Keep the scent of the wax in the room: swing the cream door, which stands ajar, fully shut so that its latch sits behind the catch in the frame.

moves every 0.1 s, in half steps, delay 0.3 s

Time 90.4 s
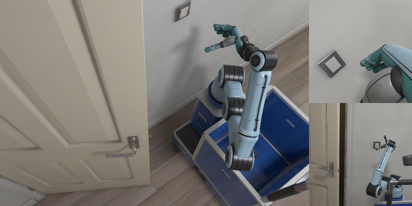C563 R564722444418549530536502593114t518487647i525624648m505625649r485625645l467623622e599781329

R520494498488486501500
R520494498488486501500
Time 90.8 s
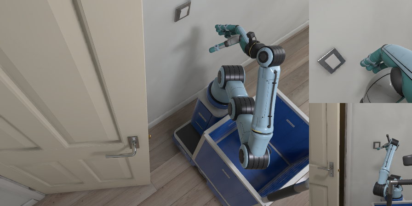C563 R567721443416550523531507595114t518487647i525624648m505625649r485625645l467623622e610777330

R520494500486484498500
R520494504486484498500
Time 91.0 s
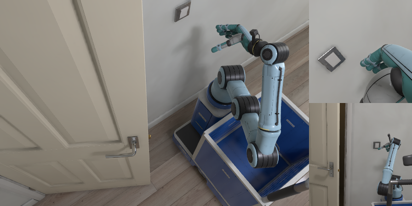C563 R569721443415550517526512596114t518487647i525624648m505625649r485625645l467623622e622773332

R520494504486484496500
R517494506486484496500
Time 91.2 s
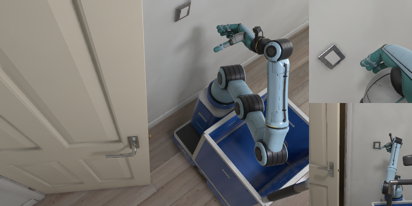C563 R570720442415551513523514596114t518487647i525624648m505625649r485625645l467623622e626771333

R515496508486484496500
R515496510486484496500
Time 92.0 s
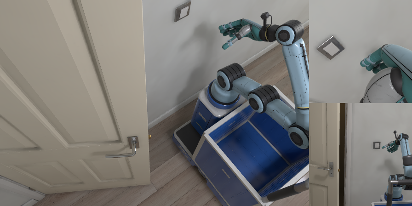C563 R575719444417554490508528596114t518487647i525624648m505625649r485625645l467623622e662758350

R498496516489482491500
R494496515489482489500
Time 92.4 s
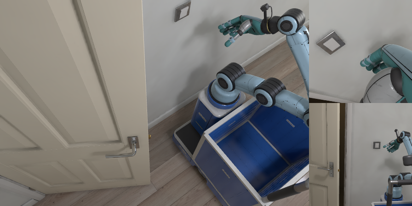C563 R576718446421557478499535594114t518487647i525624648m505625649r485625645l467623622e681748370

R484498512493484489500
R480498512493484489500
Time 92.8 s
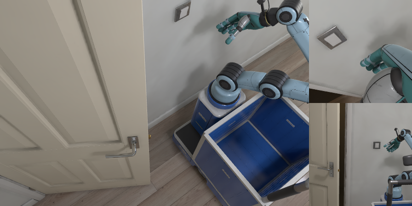C563 R575718447427560467493540591114t518487647i525624648m505625649r485625645l467623622e691741388

R473498505495482489500
R471498505497482490500
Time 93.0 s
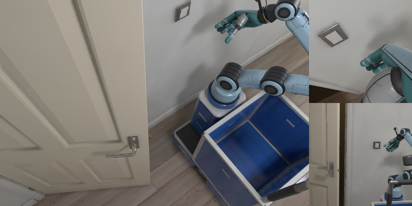C563 R574718448430562465491542590114t518487647i525624648m505625649r485625645l467623622e693739393

R468498500497484490500
R466498496499484488500e492462618
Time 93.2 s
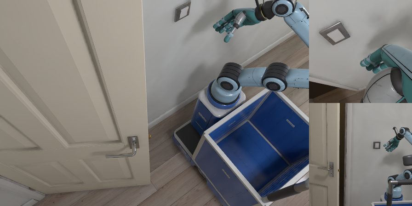C563 R572718449434564460487544589114t518487647i525624648m505625649r485625645l467623622e697734409

R465500492499484488500e484464615
R463500490501484490500e478464614
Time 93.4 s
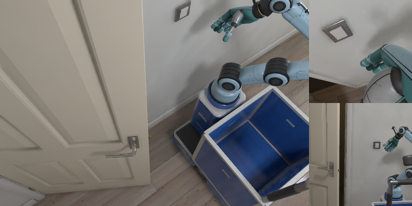C563 R570718449438565456484545588114t518487647i525624648m505625649r485625645l467623622e699730422

R461500485501484490500e474468620
R462500483503484490500e468468617
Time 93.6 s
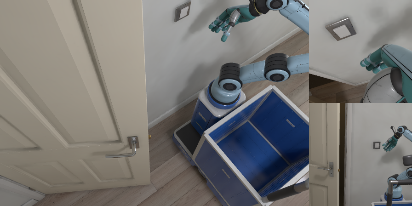C563 R568718449441566454483545587114t518487647i525624648m505625649r485625645l467623622e699728427

R460500479503484492500e461468612
R461500475503484492500
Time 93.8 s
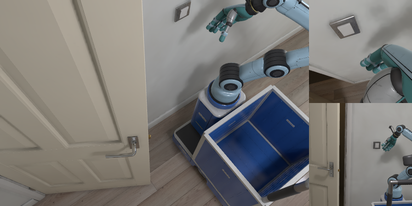C563 R565718448446569451480546587114t518487647i525624648m505625649r485625645l467623622e697724440

R461500473503486492500
R463500469505486493500
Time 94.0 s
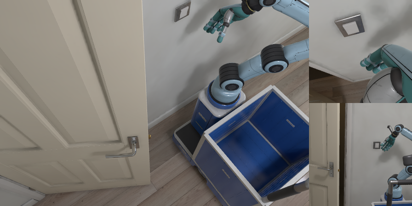C563 R562718446450571449477546586114t518487647i525624648m505625649r485625645l467623622e694721449

R464500468505486495500
R464500464505486495500
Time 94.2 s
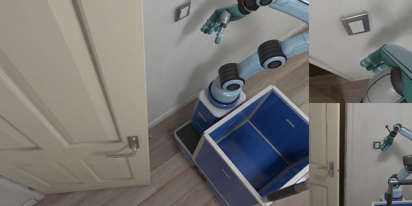C563 R560718445453572448475545586114t518487647i525624648m505625649r485625645l467623622e692720453

R466500460504486496500
R469500458506486497500e437478571
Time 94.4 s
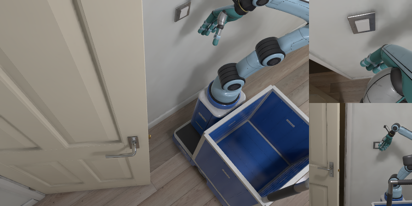C563 R557718442457574448473545585114t518487647i525624648m505625649r485625645l467623622e686716465

R471500456506486497500e436480565
R471500454506486497500e433482557
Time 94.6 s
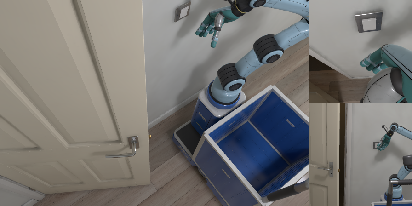C563 R554718439460575447470544585114t518487647i525624648m505625649r485625645l467623622e682713471

R473502453506486497500e434482549
R476502451506486499500e434484545
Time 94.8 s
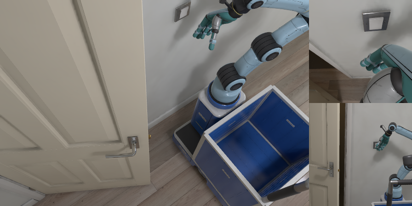C563 R552718436463576447467543584114t518487647i525624648m505625649r485625645l467623622e677711477

R480502451504488498500e437488539
R482500452504488500500e437490535
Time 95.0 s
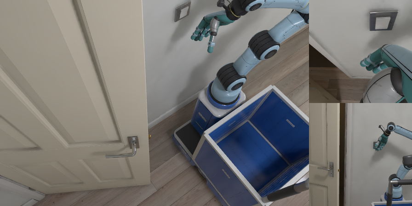C563 R550718433466578447465541584114t518487647i525624648m505625649r485625645l467623622e671709481

R484500452504488500500e438492529
R484500450506488501500e439492525
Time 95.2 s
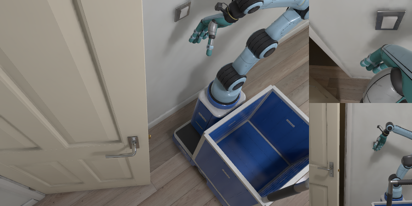C563 R548718429468579448462540583114t518487647i525624648m505625649r485625645l467623622e666707485

R488500450504490500500e439494521
R490502450504490500500e442496517
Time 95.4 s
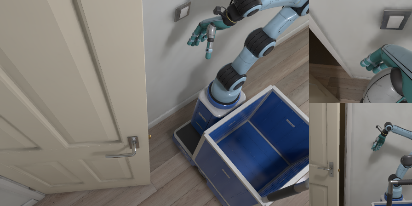C563 R547718425470580448459539583114t518487647i525624648m505625649r485625645l467623622e662705487

R491502453504490500500e444498514
R493502455504490502500e448500510
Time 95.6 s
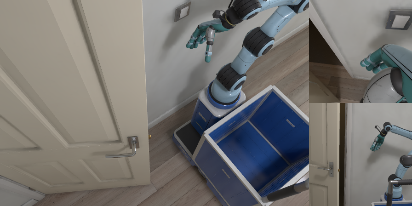C563 R545718421471580448456537582114t518487647i525624648m505625649r485625645l467623622e657704490

R495500455504490502500e449502508
R497500457504492502500e453504507
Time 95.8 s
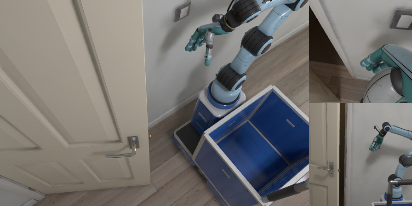C563 R545719418472581448455537581114t518487647i525624648m505625649r485625645l467623622e655703490

R499500460504492502500e455506503
R498500462504492500500e458506499
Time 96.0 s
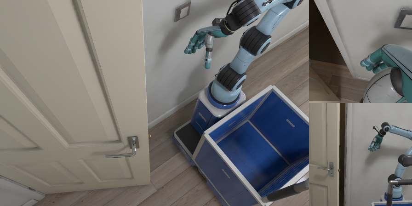C563 R544719414473582449452535581114t518487647i525624648m505625649r485625645l467623622e649701492

R500500464502492502500e462508498
R500500468502494502500e466510496
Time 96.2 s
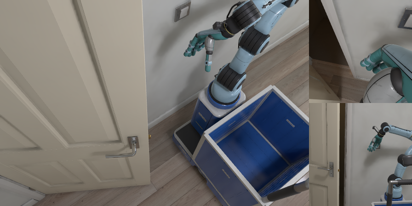C563 R544719411474582449450534580114t518487647i525624648m505625649r485625645l467623622e646700493

R502500470502494502500e468512496
R501500472e470512494
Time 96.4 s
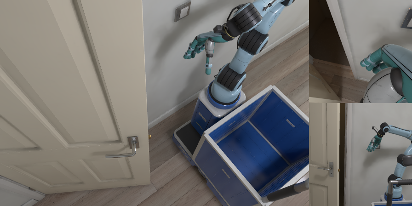C563 R544719408474582449449533579114t518487647i525624648m505625649r485625645l467623622e644700493

R503500476502496500500e475514493
R502500480502496500500e479516493
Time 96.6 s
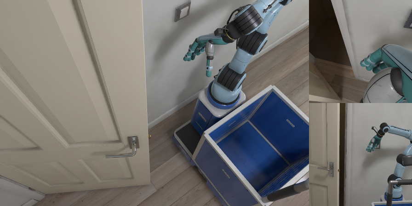C563 R544719406475582449447532578114t518487647i525624648m505625649r485625645l467623622e641699494

R502500482e481516494
R502500486502496502500e485518494
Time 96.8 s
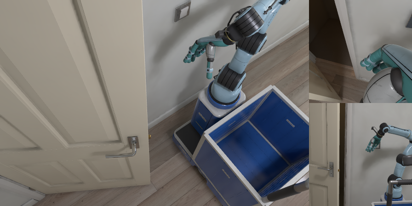C563 R544719403475583449446531578114t518487647i525624648m505625649r485625645l467623622e638698494

R501500488e487518494
R501502492e491520495
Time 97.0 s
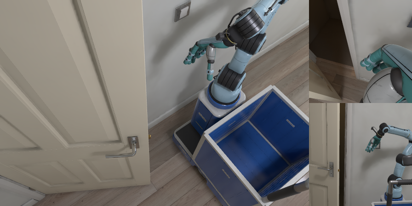C563 R544719402475583450445531578114t518487647i525624648m505625649r485625645l467623622e638698494

Re493520493
Re495520491
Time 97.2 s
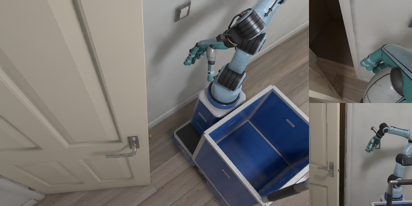C563 R544719400475583450444530577114t518487647i525624648m505625649r485625645l467623622e636697494

Re497520492
Re497520492
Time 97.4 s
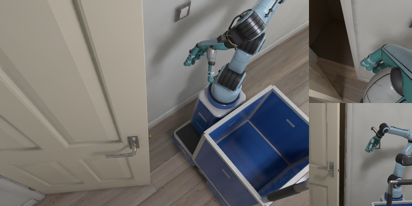C563 R545719400475583450443530577114t518487647i525624648m505625649r485625645l467623622e636697494

Re497522492
Re497522492
Re497522492
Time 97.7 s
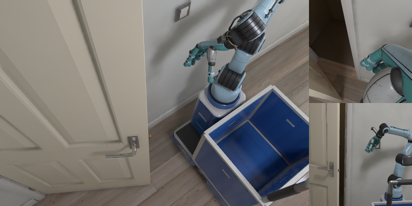C563 R545719400475583450443530577114t518487647i525624648m505625649r485625645l467623622e636697494

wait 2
R492502485502500504500t500503501i500497501m500497500r500497500l500498501
R480504467505500511500t500507501i500493501m500493500r500493500l500495503
R465508439510500517500t500510501i500490501m500490500r500490500l500493504e445466471
R452512414515502526500t500510500i500490500m500489500r500490500l500493503
R447516389519502530500t500510500i500491499m500489500r500490500l501493503
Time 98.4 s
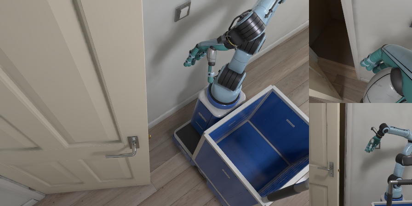C563 R544719399475583450443529577114t518489647i525622649m505623649r485623645l467622623e634697493

R445520371522502533500t500510500i500490500m500490500r500490500l500495502
R448520361525502531500t500504500i500499500m500499500r500494500l500497501
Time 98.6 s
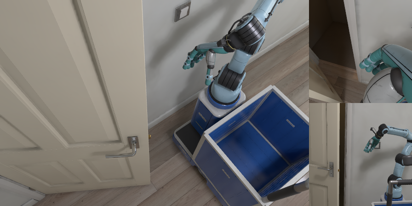C563 R542720396472583452442526577105t518495648i525616650m505618649r485618645l466618625e632695492

R450520357527502529500t501517500i500493501m500495500r500495500l500497501
R453520353529502528500t500501500i500498500m500497500r500498500
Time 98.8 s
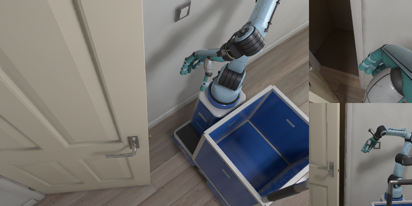C563 R536721386464583457441515579088t518502648i525608649m505609649r485610645l468610629e622690483

R453520353533502524500t500500499m500496500r500498500
R453520353536500522500i500500499l499503499
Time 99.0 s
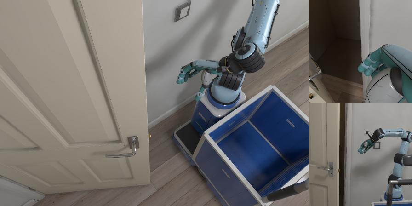C563 R533722378458582462441507580082t518506648i525606650m505606649r485606645l468607630e618688478

R449520355538502519500t500499500
R444520356538502517500
